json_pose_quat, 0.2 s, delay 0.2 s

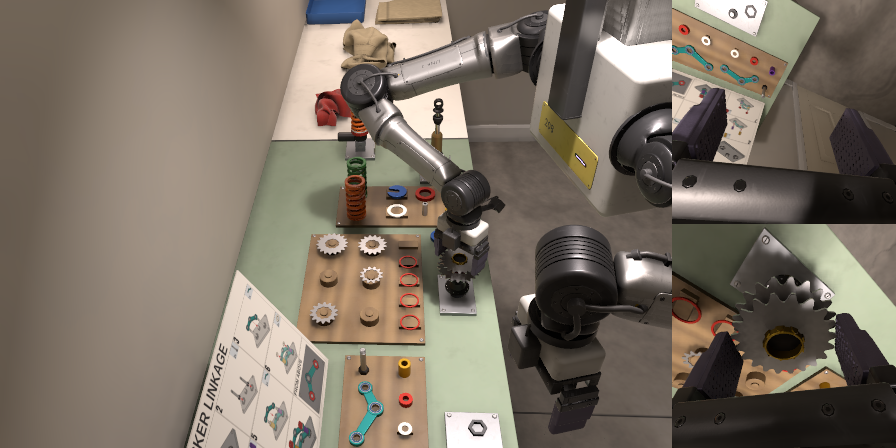R 260 -39 114, 0 0 -100, -57 82 0, 84. L 371 498 433, 0 0 -100, 0 100 0, 94. Base. Camera 651 876 1040, -11 -76 -64, -98 19 -6
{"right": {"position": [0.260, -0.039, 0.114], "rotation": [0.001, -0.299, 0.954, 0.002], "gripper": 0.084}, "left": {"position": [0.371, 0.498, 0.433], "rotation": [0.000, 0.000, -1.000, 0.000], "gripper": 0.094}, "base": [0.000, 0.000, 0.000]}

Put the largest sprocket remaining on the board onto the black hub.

{"right": {"position": [0.260, -0.039, 0.106], "rotation": [0.001, -0.299, 0.954, 0.001], "gripper": 0.073}, "left": {"position": [0.371, 0.499, 0.433]}}
